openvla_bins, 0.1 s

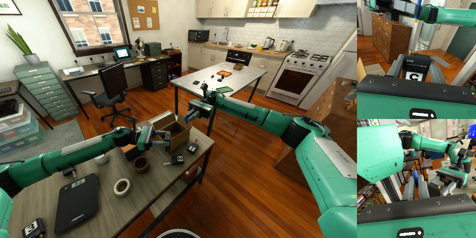R 41 -1 505, -64 50 -58, -77 -39 51, 9. L -51 89 544, 100 4 2, -1 58 -82, 54. Base. Head 0 40. Camera 708, 0 -76 -65

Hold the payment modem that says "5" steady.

122 129 129 129 127 127 15 137 126 126 132 129 127 103 128 128 128 128 128
